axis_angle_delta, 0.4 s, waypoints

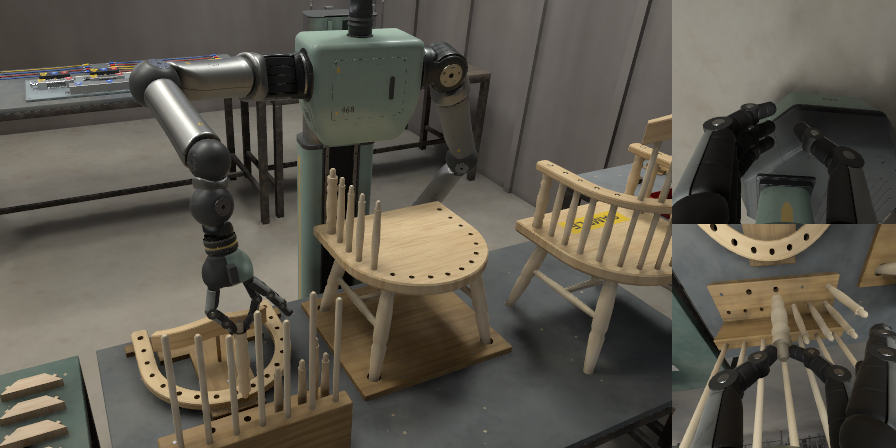R 613 -432 866, 25 11 -96, -14 99 8, 9, tips 0 -15 145, 23 95 136, 0 12 146, -23 91 139. L -140 295 322, 0 -2 -100, 100 1 0, 20, tips 0 20 145, 23 -18 146, 0 -18 146, -23 -18 146. Base. Camera 1491 -552 1566, -83 29 -48, 32 95 3

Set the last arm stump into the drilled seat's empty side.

right position: -0.7 0.1 10.0; rotation: -0.09 0.98 0.17 0.2; gripper: 0.0; thumb: 0.0 0.7 -0.3; index: 0.0 -1.0 0.6; middle: 0.0 -1.1 -0.5; ring: 0.0 -0.8 0.4
left position: 0.0 0.0 0.0; rotation: -0.96 0.11 0.27 0.1; gripper: 2.0; thumb: 0.0 0.0 0.0; index: 0.0 -0.1 0.0; middle: 0.0 -0.1 0.0; ring: 0.0 -0.1 0.0
base: 0.0 0.0 0.0
